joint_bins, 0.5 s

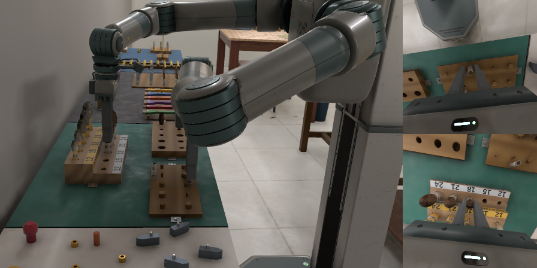R joints 84 13 -95 84 -95 84 -109, 632 2 81, 0 0 -100, -1 100 0, 21. L joints 72 39 -92 134 -110 90 -84, 406 146 43, 0 0 -100, -1 100 0, 30. Torso joints 677. Base. Camera 489 1169 522, -10 -93 -34, -100 8 5

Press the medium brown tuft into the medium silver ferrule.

133 129 130 132 131 132 130 0 128 128 128 129 128 129 129 59 128 128 128 128
